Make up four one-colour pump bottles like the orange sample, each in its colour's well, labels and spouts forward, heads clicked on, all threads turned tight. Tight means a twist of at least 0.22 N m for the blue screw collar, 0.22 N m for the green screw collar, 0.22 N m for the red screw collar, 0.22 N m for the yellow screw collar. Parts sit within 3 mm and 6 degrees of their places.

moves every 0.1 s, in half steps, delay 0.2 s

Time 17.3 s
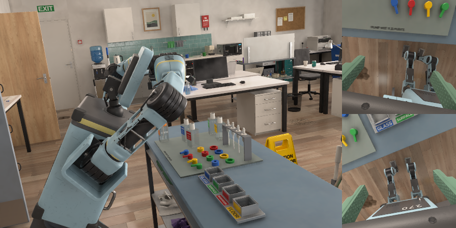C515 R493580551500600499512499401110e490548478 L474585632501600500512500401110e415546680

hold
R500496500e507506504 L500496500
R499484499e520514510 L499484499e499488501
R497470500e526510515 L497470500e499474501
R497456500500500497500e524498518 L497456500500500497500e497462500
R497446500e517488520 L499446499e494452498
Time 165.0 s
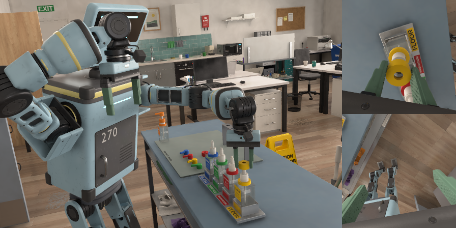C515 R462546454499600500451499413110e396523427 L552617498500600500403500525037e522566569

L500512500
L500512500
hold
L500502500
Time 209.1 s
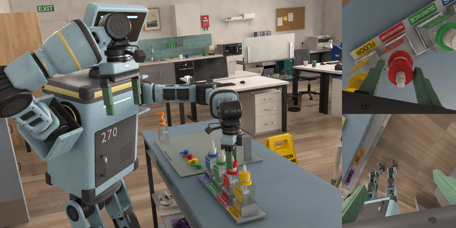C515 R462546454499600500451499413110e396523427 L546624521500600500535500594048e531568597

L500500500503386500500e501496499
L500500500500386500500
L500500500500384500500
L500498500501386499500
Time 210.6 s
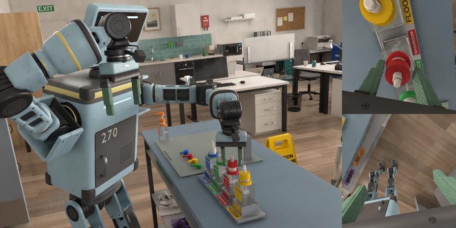C515 R462546454499600500451499413110e396523427 L546624521500600500402500522048e532569597

L501502501499598501500
L501502499499610501500
L501500499500612500496
L501502499499612499500
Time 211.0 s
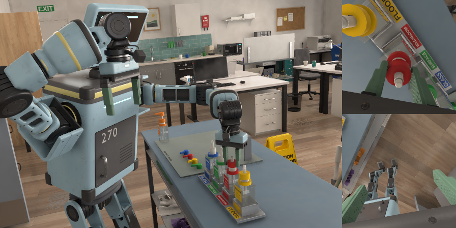C515 R462546454499600500451499413110e396523427 L546624521500600500425500566037e532569597

L501502499497612500500e499492501
L501502499497612500500
L501502499497612500500
L500502497497612500500
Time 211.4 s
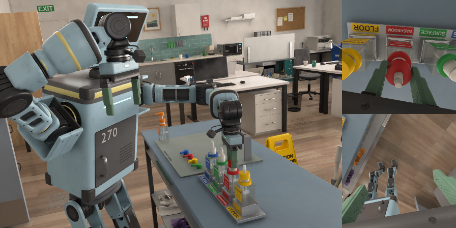C515 R461546454499600500451499413110e396523427 L546624521499600500499499600037e531568597

L500502497497614500500
L500502497497614500500
L500502497497612500500
L499502499499612501500
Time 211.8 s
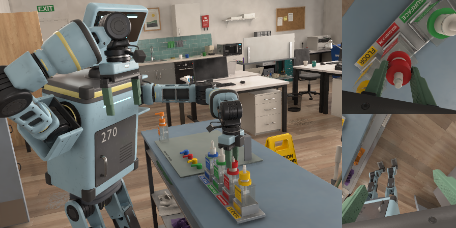C515 R462546454499600500451499413110e396523427 L546624521500600500581500559037e531568596

L500502500499614501500
L500502500499612501500
L500502500499612501500
L499502499500614500500
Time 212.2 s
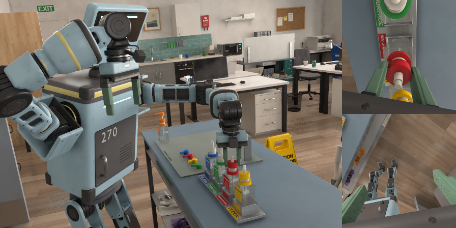C515 R462546454499600500451499413110e396523427 L546624521500600500599500488037e531568597

L499502499500612500500
L499502499499612501500
L500502500499614501500
L500502500499612501500e501494501
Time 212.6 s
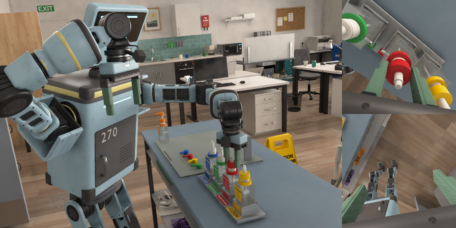C515 R462546454499600500451499413110e396523427 L546625521500600500558500418037e531568596

L501502499497612500500
L500502497497612500500
L500502497499612501500
L499502499499612501500
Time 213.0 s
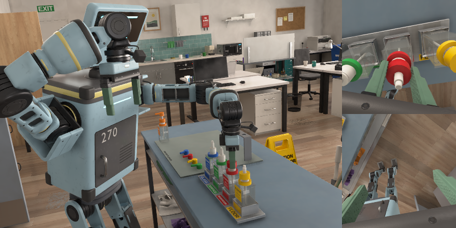C515 R462546454499600500451499413110e396523427 L546625521500600500477500403037e531567597

L500502500497606500500
L500500500497566500500
L500500500500524500500
L499500499500504500500
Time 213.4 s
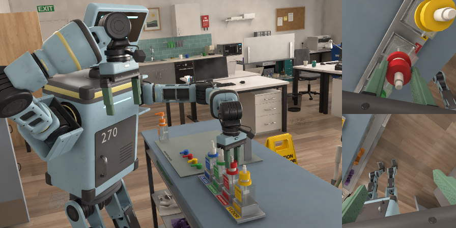C515 R462546454499600500451499413110e396523427 L546625521500600500413500451037e531567597

hold
hold
L500500500500450500510
L500500500500402500500
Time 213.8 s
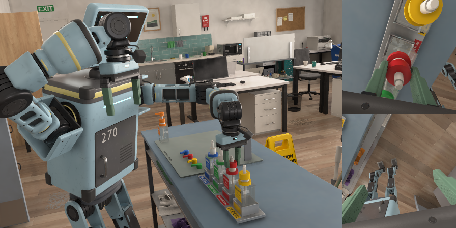C515 R462546454499600500451499413110e396523427 L546625521500600500408500461037e531567597

L500500500500386500500
L501500501500384500500e500496503
L501500501500384500500
L500500500500384500500
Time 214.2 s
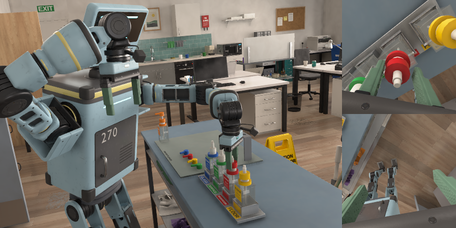C515 R462546454499600500451499413110e396523427 L546625521500600500453500411047e531568596

L500502500500386500500
L500500500501384499500
L500500500501384499500
L499500499500386500500
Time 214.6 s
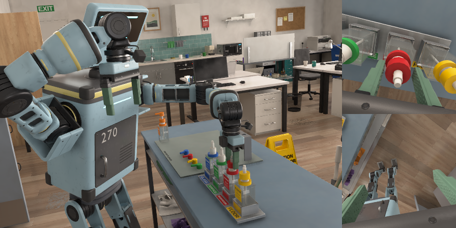C515 R462546454499600500451499413110e396523427 L546625521500600500538500407047e531568597

L500500500500386500500
L500500500501384499500
L500502500501384499500e500494500
L500502500500386500500
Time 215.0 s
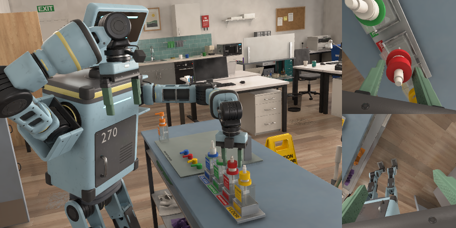C515 R462546454499600500451499413110e396523427 L546625521500600500595500469047e531568597

L500500500500386500500
L500500500500384500500
L500500500501384499500
L500500500501386499500
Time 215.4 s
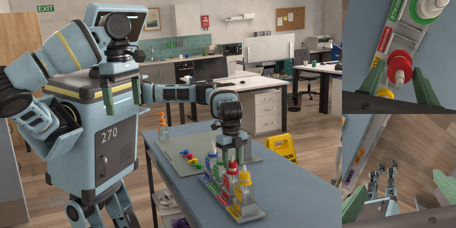C515 R462546454499600500451499413110e396523427 L546625521500600500585500553047e531568597

L500500500500386500500
L500500500500384500500
L500500500500384500500
L500500500501384499500
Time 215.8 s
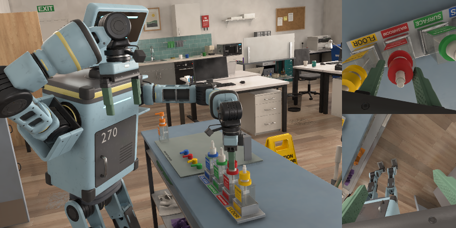C515 R462546454499600500451499413110e396523427 L546625521500600500514500599047e531569597

L500500500503386500500e500496497
L500500500500386500500
L500500500500386500500
L500500500500392500500
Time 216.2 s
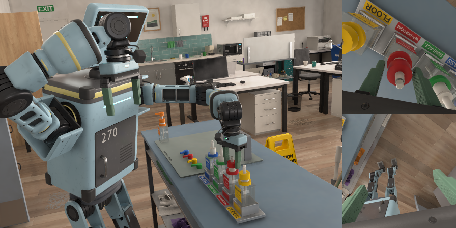C515 R462546454499600500451499413110e396523427 L546625521500600500434500575047e531569597

L500500500500432500500
L500500500500476500500
hold
hold
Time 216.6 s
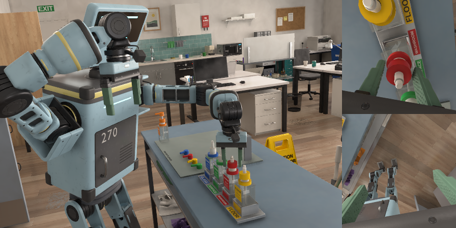C515 R462546454499600500451499413110e396523427 L546625521500600500402500522047e531569597

hold
L500500500500516500486
L500500500500538500500
L500500500500570500500
L500500500500598500500
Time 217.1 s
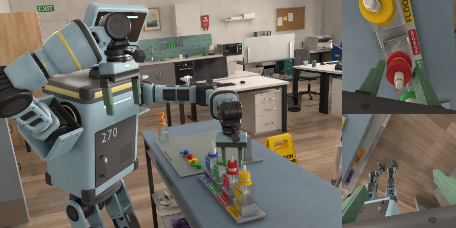C515 R462546454499600500451499413110e396523427 L546625521500600500403500526046e531569597

L499500499500610500500
L501500499499612501495
L501500499499612501500
L500502497497612500500
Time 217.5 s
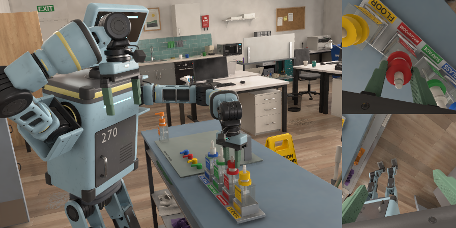C515 R462546454499600500451499413110e396523427 L546625521500600500440500580038e531569597

L500502497497612500500e500492503
L500502500497612500500
L501502499497612500500
L501502499497614500500
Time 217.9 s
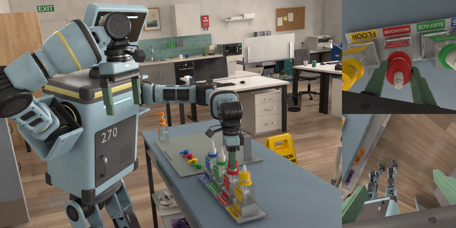C515 R461546454499600500451499413110e396523427 L546625521500600501519499598038e531568596

L501502499499612501500
L499502499499612501500
L499502499499612501500
L500502500499612501500
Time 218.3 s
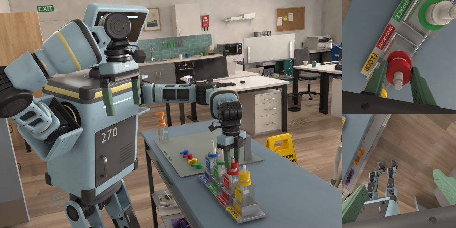C515 R462546454499600500451499413110e396523427 L546625521500600500587500550038e531568597

L500502500499612501500
L500502500499612501500
L499502499499612501500
L499502499499612501500
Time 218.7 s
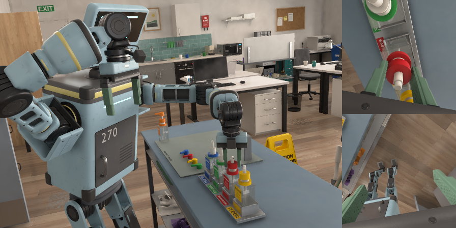C515 R462546454499600500451499413110e396523427 L546625521500600500595500468037e531568597

L499502499500612500500
L500502500500612500500e500492500
L500502500499612501500
L500502500499612501500
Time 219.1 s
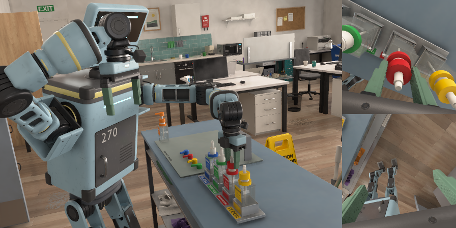C515 R462546454499600500451499413110e396523427 L546625521500600500539500408037e531568596

L500502500499614501500
L499500499499612501500
L499500499499612501500
L500500497497604500500
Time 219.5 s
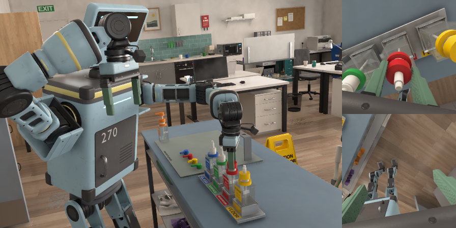C515 R462546454499600500451499413110e396523427 L546626521500600500457500410037e531567597

L499500499499566501500
hold
L500500500
L500500500499500501500
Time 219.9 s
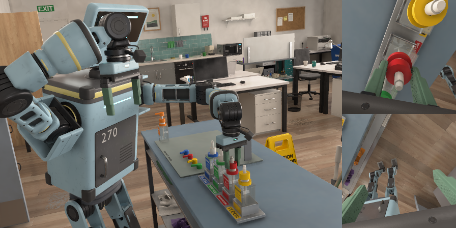C515 R462546454499600500451499413110e396523427 L546626521500600500409500459038e531568597

hold
hold
L499500499500454500510
L500500500500410500500
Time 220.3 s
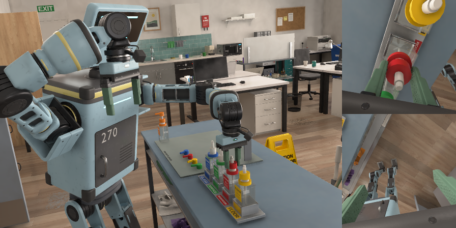C515 R462546454499600500451499413110e396523427 L546626521500600500408500460037e531568597

L500500500500394500500
L501500501500392500500
L500500500500392500500e500494500
L500500500500392500500
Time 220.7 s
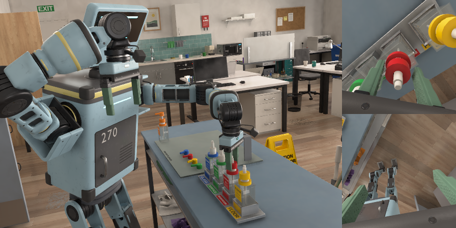C515 R462546454499600500451499413110e396523427 L546626521500600500450500413047e531568597

L500500500500394500500
L500502500501394499500
L500500500501392499500
L500500500500394500500
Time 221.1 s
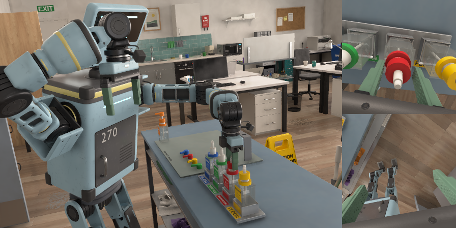C515 R462546454499600500451499413110e396523427 L546626521500600500528500404047e531568597

L500500500500394500500
L500500500500392500500
L500500500500394500500
L500500500500394500500
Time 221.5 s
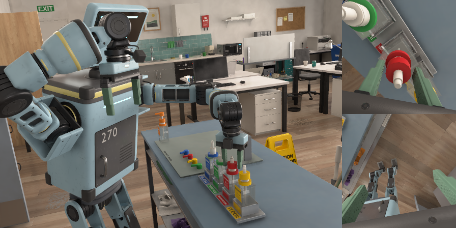C515 R462546454499600500451499413110e396523427 L546626521500600500589500454047e531568597

L500500500501392499500e501496499
L500500500501394499500
L500500500500394500500
L500500500500394500500
